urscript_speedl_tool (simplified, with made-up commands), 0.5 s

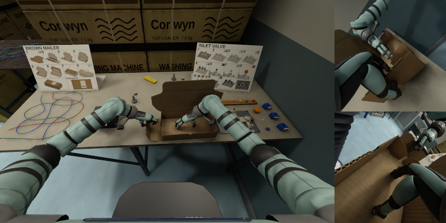R 105 589 374, -2 100 1, -100 -2 -9, 81, tips 13 -6 102, 18 89 104, 3 90 105. L -89 550 356, 20 98 3, -97 20 -9, 15, tips 14 -20 89, 15 -57 89, 5 -36 59. Base. Head 0 49. Camera 1482, 0 77 64, 100 0 0

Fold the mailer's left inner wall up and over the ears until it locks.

right: speedl(in_tool([0.000, 0.001, 0.000, 0.00, 0.00, 0.00]), a=5)
right: rq_move(0)
right: set_thumb([0.000, 0.000, 0.000])
right: set_index([0.000, 0.000, 0.000])
right: set_middle([0.000, 0.000, 0.000])
left: speedl(in_tool([0.000, -0.002, 0.004, 0.00, 0.00, 0.00]), a=5)
left: rq_move(255)
left: set_thumb([0.000, -0.017, -0.005])
left: set_index([0.001, 0.014, -0.002])
left: set_middle([0.000, 0.000, -0.006])
set_base([0.000, 0.000, 0.000])
set_head([0.00, 0.00])
